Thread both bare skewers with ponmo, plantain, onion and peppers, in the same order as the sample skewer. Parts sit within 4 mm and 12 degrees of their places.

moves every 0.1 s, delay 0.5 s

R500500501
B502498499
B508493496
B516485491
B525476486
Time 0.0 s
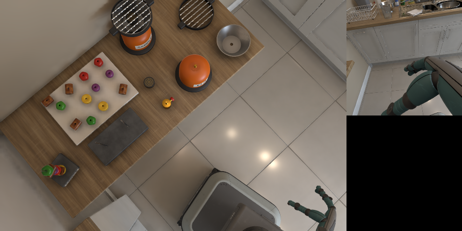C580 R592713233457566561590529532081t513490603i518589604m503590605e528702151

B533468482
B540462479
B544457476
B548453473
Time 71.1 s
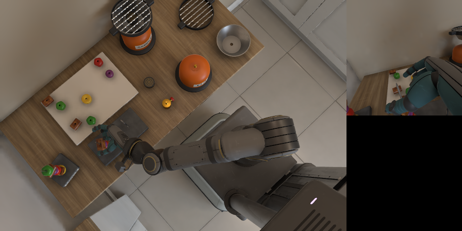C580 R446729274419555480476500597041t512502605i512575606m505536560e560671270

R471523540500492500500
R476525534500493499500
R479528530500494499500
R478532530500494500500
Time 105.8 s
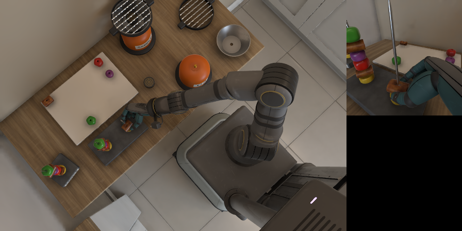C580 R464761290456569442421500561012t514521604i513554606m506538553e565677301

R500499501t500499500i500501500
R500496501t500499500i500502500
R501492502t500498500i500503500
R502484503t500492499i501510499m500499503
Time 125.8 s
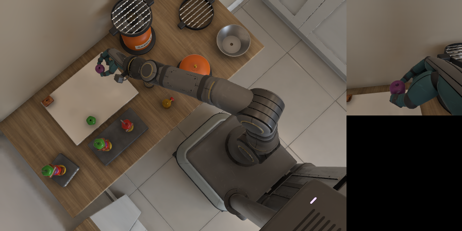C580 R447732331428565474466500594016t513517605i513554606m505537556e554673282

R542492449500477500500t500510498i502491497
R542503452500480499500t500511498i501490497m500501498
R536510462499485499500t501512498i501489497
R528514473499490499500m500501498
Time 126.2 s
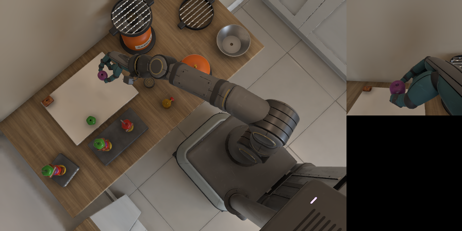C580 R452722321434564461449500586016t513517605i513554606m505537556e561671277

R518512485
Rt500508498i501492497
R504504498500499500500t500505499i501494498m500499500
Rm500499502
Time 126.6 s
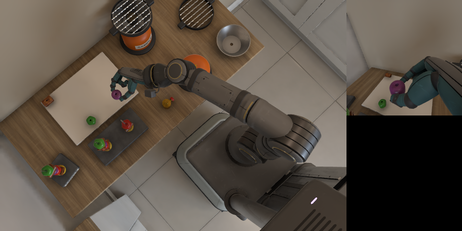C580 R464717305445564447430500572015t512518605i513554605m505537555e571670268

Ri501495499
Rm500500502
hold
R497500498
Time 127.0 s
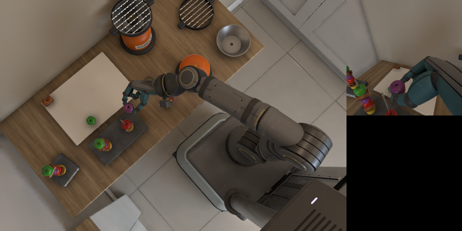C580 R472721298450564442424500566015t512518605i513554606m505538553e576671264

R493500494
R488501489
R485502485
R484502484
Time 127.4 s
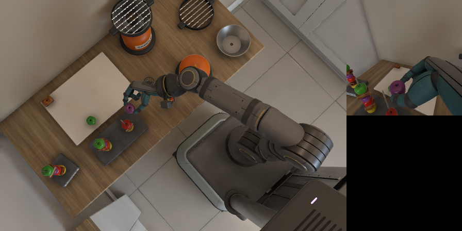C580 R472721298450564442424500565016t512517605i513554605m505537555e576671264

R485503484
R488503487
R491504492
R495504496
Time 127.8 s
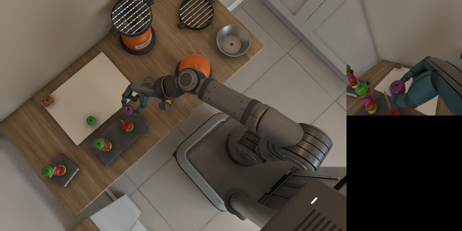C580 R470721296450564442424500565016t512518605i513554605m505537555e576671265

R497505499
R499505500
R500505500
R500505501
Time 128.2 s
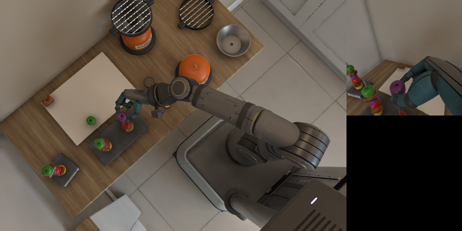C580 R466722291450564442424500565016t512518605i513554605m505537555e575671265

R500506501
R500509501
R501511501
R501515501
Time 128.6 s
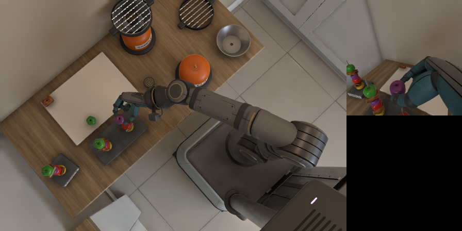C580 R464724290450564442424500565016t512518605i513554605m505537555e574671266

R501518501t502506499m500500501
R500525501
R500533501
R500540501
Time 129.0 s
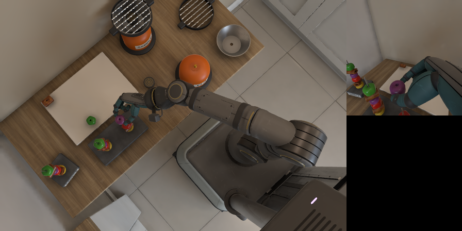C580 R464726290450564442424500565016t512518605i513554605m505537555e573671267

R500544501
R500540502
R500533501
R500523501
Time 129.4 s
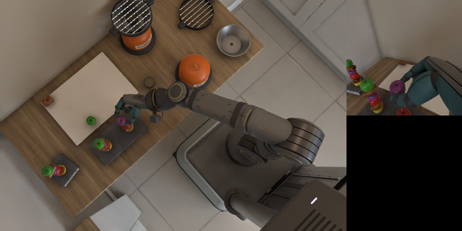C580 R464732290450564442424500565016t513518605i513555605m505537556e571670269

R501515501
R501509501
hold
R500501501t499506499
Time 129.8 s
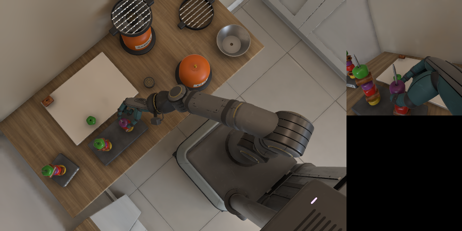C580 R464744290450564442424500565016t513518605i513555605m505537556e564670273

hold
hold
R500500501t500503499i500496499
R500501501t501500500i500499500
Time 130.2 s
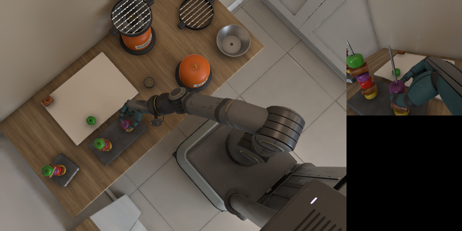C580 R464749290450564442424500565016t513518605i513555605m505537556e562671275

Rt501499500i500501500
R501499501t500499500i500502500
R503495503t500498500i500502500
R505490505t500497500i500503500
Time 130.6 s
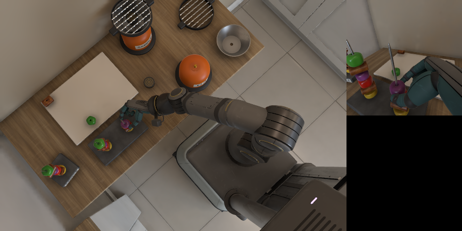C580 R464749290450564442424500565016t512517604i513555605m505537556e562671275

R507482511499501501500t500493500i500510500m500500502
R506474517499502501500t500489500i500514500m500499503
R495470527499504501500t500490500i500514500m500499504
R480469535498505502500t500495500m500500504
R463478539498506502500t500499500m500500503
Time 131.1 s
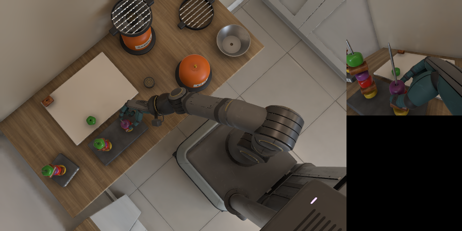C580 R465749290450564442424500565019t513515604i513557606m505537556e563671274

R450487539497506502500
R442498535497507503500
R438505531497507503500
R436512527497508503500
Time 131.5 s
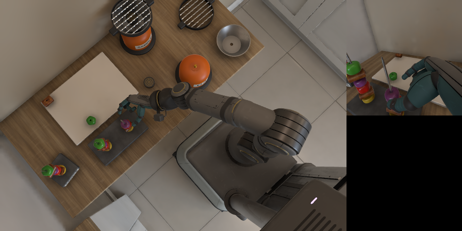C580 R466743294449563442425500567035t513506605i513570606m505536559e566670273

R435516525498508503500
R435520522498508504500
R435522519498508504500
R436526516498508504500
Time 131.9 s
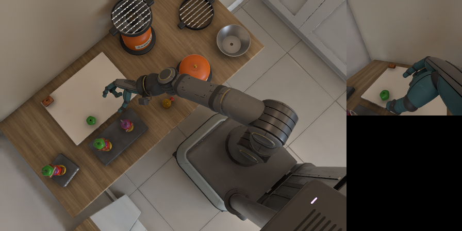C580 R453737306444561444429501571038t513505605i513574606m505536562e557672279

R437528514498507503500
R440532511498506503500
R445533508498505502500
R456529504
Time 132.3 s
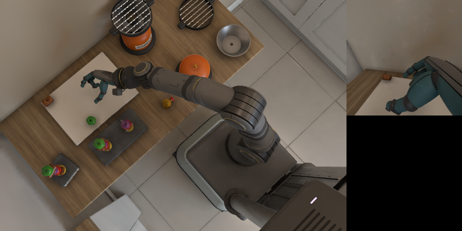C580 R432742315438557447436500576038t513505605i513574606m505536562e538681291

R468523501
R481514499
R491507500
hold
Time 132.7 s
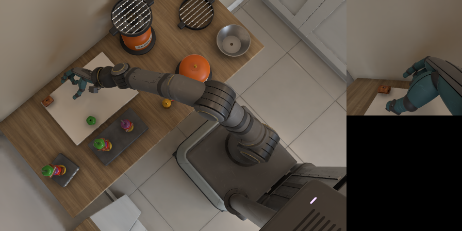C580 R413751319432555450441500581038t513505605i513574606m505536562e524694296

hold
hold
hold
hold
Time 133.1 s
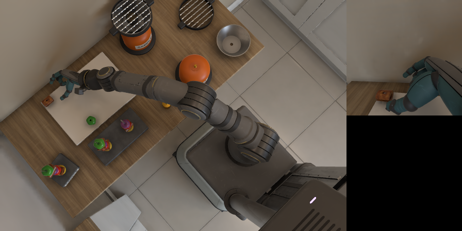C580 R403757320431554451442501582038t513505605i513574606m505536562e519702297

hold
R501499500
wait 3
R492501494500501501500t500503500i500499500
R484504489t500505500i500497500
R478510484
R477514484t500504500i500497500
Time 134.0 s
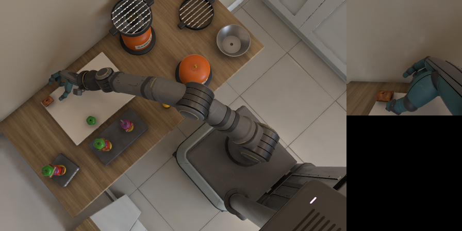C580 R402758320431553451443500582038t513505605i513574606m505536562e518703297

R480518487t500504500i500497500
R485520490i500497500
R490519493t500503500i500496500
R494516496t500504500i500496500
Rt500504500i500495500
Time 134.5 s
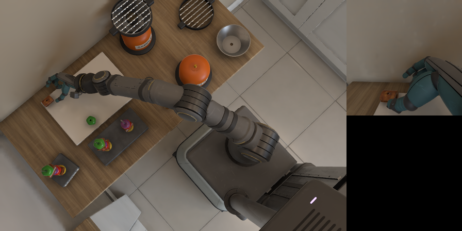C580 R398760316430553452443500582032t513509605i513571606m505536562e515707296

R499505500t500504500i500495500
Rt500504500i500494500
Rt500504500i500494500
Rt500504500i500493500
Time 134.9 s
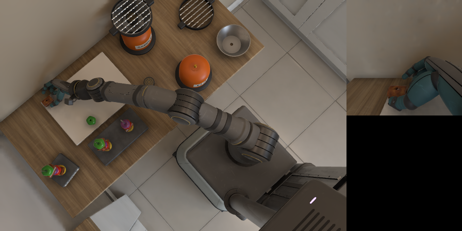C580 R393765313430553452443500582027t513512605i513568606m505536562e512712295

Rt500504500i500493500
Rt499505500i500493500
Rt500503499i501495499
Rt500508498i501492497m500500499
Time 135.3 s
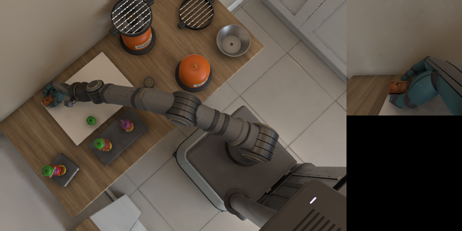C580 R392768313430553452443500582018t513518605i513561606m505536562e511715294

Rt501512497i502489496m500500497
hold
Rt501513497i501489497m500500497
R501498500m500500497
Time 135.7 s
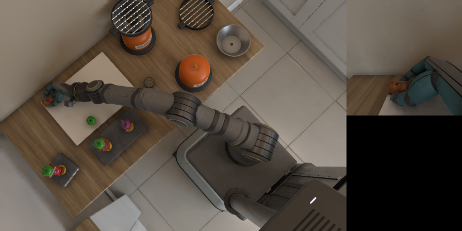C580 R392768313430553452443500582014t513520605i513556606m505536562e511715294

R503493500t501512497
R506487499
R514475498m500500497
R523465496500499500500
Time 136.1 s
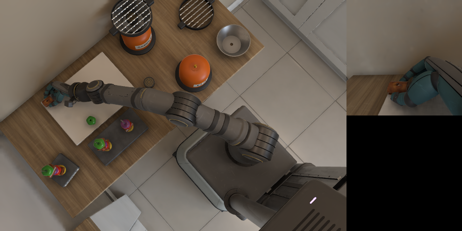C580 R392768313430553452443500582012t513521604i513554605m505537559e511715294

R535457494500496500500
R546453493500494500500m500501498
R555453492500492500500
R561454491500491500500
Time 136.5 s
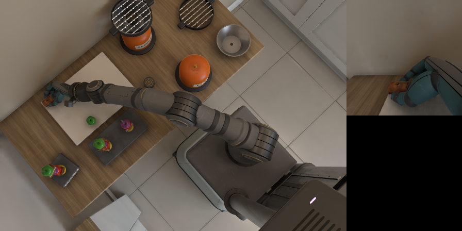C580 R393767313430553452443500582012t513521604i513555605m506537557e511713294

R565458490500490499500
R567461489500489499500
R568464489500489499500
R569467489500488499500
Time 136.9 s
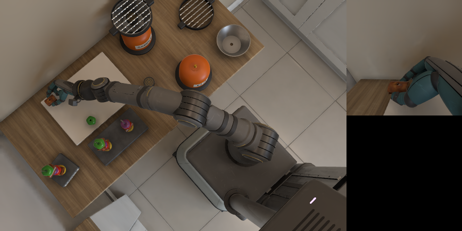C580 R403754311431553450441500581012t513521604i513555605m506537553e521696292

R570469489500488499500
R571471490499489499500
R572472489499489499500
R572473489499490500500
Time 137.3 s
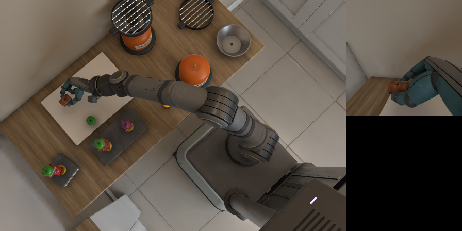C580 R419742308436553445434499576012t513521604i513555605m506538553e532684290

R570475489500492500500
R566478490500493500500
R554482492
R541487494
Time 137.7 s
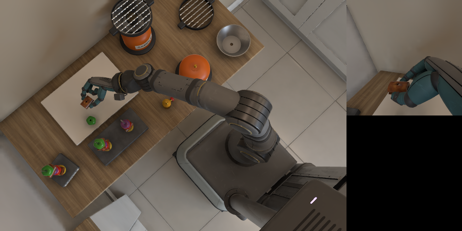C580 R442731304443553437426499567012t513521604i513555605m506538553e553673282

R524492497
R513496499
hold
hold
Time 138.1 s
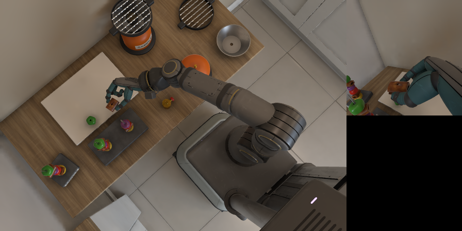C580 R461724300447553433421499561012t513521604i513555605m506538553e565670274

R500500501
hold
hold
hold
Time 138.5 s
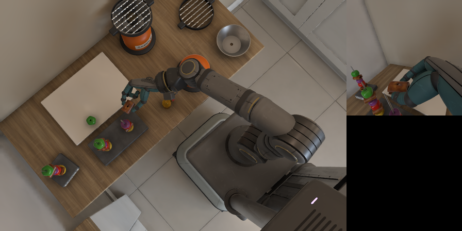C580 R471721298449553432420499560012t513521604i513555605m506538553e572670269

hold
R499500501
hold
hold
R500500501
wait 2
R497500497
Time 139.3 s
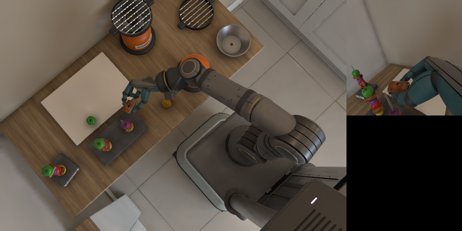C580 R471721298450553432419500559012t513521604i513555605m506538553e572670269

R494500492
R489501486
R487501482t500511497
R486502481
R487503482
R490504487
R493504491
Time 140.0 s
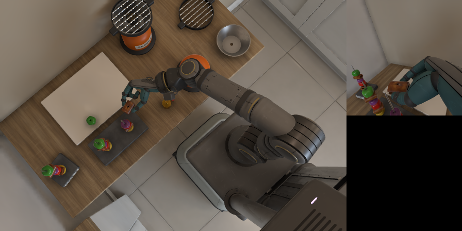C580 R470721298450553432419500559012t513521604i513555605m506538553e572670269

R496504496
R499505499
R500505500
R500505501
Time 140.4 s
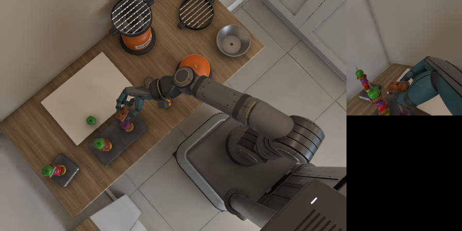C580 R466722292450553432419500559012t513521604i513555605m506538553e572670269

R500506501
R500507501
R500508501
R500509501
